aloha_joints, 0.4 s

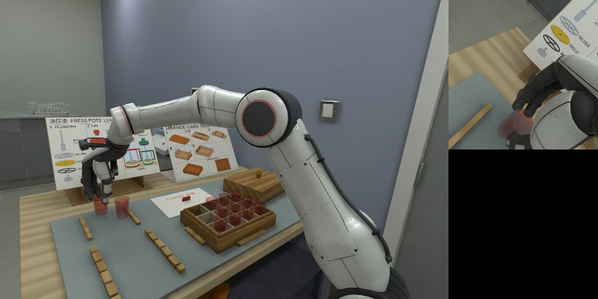R joints -16 29 73 -14 47 -9, 778 223 936, 0 0 -100, 97 24 0, 36, tips 21 37 177, 34 93 178, 9 95 177, -14 57 91, -30 56 81. Torso joints 370. Base. Camera 4 405 1278, 71 -66 -23, -67 -74 6
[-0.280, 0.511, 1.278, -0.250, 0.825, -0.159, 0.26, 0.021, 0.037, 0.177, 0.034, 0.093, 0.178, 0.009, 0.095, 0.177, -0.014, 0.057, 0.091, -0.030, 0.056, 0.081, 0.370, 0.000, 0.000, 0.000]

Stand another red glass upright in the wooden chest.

[-0.258, 0.421, 1.253, -0.262, 0.962, -0.243, 0.15, 0.022, 0.047, 0.175, 0.033, 0.087, 0.177, 0.009, 0.091, 0.176, -0.014, 0.058, 0.084, -0.030, 0.058, 0.076, 0.370, 0.000, 0.000, 0.000]
